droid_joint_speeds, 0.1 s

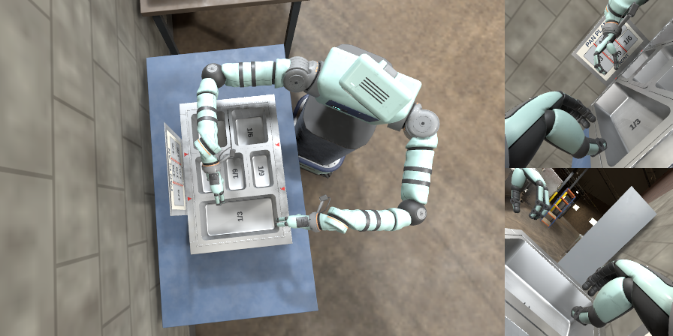R joints 51 83 -20 100 107 -48 11, 618 -311 232, 35 27 -90, 79 43 44, 28, tips 13 19 104, 17 60 105, 3 60 105. L joints 92 40 -53 90 88 -52 24, 610 -73 233, 21 -36 -91, -46 78 -42, 28, tips 13 -19 105, 18 -59 105, 3 -60 106. Torso joints 147. Base. Camera 623 -186 1349, -13 -6 -99, -40 92 0

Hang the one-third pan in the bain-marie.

[0.05, 0.01, 0.00, -0.02, 0.04, -0.05, 0.02, 0.61, 0.001, -0.036, 0.000, 0.007, 0.026, 0.004, 0.000, 0.028, -0.002, 0.00, 0.06, 0.02, 0.06, 0.04, -0.02, 0.01, 0.63, 0.001, 0.026, 0.000, 0.001, -0.018, 0.006, -0.001, -0.018, 0.008, 0.000, 0.000, 0.000, 0.00]
